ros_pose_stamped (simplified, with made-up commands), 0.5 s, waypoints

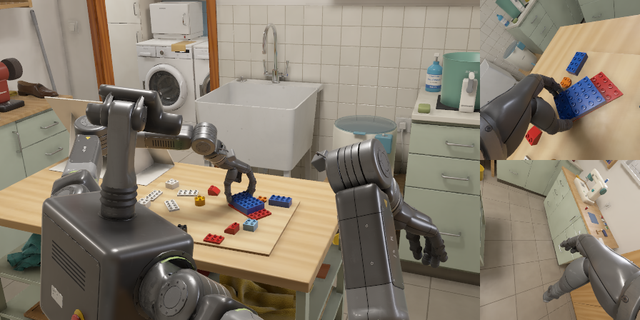R 330 -406 232, 0 0 -100, 98 -20 0, 96, tips 15 -12 123, 21 106 124, 4 106 125, -13 107 122, -28 104 102. L 581 277 40, -2 -1 -100, -100 8 1, 57, tips 15 -10 125, 24 -82 125, 7 -82 125, -10 -42 56, -22 -42 51. Base. Camera -296 -776 687, 60 71 -36, 76 -65 -3
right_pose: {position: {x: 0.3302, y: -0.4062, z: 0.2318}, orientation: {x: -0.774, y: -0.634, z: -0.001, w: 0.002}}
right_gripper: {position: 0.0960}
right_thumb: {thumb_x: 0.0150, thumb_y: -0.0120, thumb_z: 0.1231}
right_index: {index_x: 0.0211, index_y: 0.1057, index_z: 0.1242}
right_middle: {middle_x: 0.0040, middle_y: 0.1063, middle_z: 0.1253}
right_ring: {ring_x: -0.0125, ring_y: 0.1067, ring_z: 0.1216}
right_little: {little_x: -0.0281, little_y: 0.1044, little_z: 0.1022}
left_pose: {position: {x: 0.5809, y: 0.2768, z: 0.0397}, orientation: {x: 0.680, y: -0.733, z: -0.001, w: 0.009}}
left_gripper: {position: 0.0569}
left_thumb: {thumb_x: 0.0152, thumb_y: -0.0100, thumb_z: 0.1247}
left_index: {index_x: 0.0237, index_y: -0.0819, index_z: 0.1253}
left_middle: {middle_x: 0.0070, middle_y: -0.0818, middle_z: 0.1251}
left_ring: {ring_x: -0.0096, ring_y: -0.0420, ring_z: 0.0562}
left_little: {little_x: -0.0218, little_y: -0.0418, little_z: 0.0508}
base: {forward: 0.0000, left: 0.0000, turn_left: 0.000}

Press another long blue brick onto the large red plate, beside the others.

right_pose: {position: {x: 0.3301, y: -0.4064, z: 0.2318}, orientation: {x: -0.774, y: -0.634, z: -0.001, w: 0.002}}
left_pose: {position: {x: 0.5809, y: 0.2764, z: 0.0393}, orientation: {x: 0.680, y: -0.733, z: -0.001, w: 0.010}}
left_gripper: {position: 0.0619}
left_thumb: {thumb_x: 0.0152, thumb_y: -0.0069, thumb_z: 0.1245}
left_index: {index_x: 0.0241, index_y: -0.0847, index_z: 0.1255}
left_middle: {middle_x: 0.0070, middle_y: -0.0846, middle_z: 0.1252}
left_ring: {ring_x: -0.0097, ring_y: -0.0422, ring_z: 0.0561}
left_little: {little_x: -0.0215, little_y: -0.0419, little_z: 0.0507}
base: {forward: -0.0002, left: -0.0001, turn_left: 0.000}
